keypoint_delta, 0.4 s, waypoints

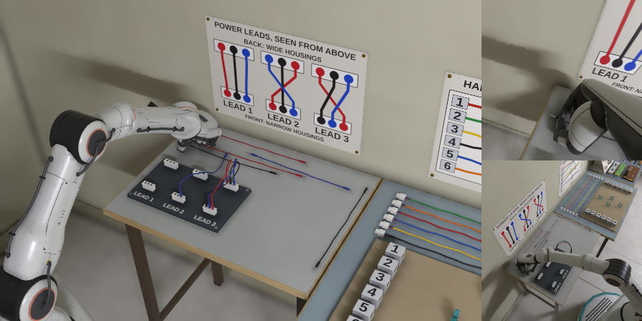R -240 1251 1586, -32 92 23, 57 0 82, 0, tips 25 55 154, 27 74 156, 9 62 97, -14 57 86, -30 57 77. Base. Camera 2030, -4 64 77, 100 6 0

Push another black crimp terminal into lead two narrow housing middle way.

R502483498497497509498496508t501508496i501493496m500501493r499501495l499502495 B500500500
